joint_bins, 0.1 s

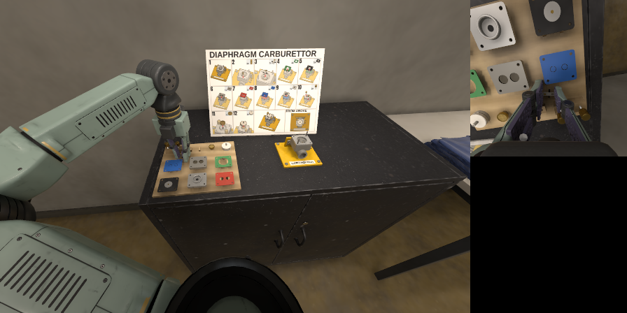R joints -78 106 77 107 71 97 -26, 649 170 26, 0 0 -100, 10 99 0, 20. Torso joints 591. Camera 237 -1 423, 71 -1 -71, -2 -100 0

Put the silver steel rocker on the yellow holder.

129 130 127 126 126 129 125 36 128
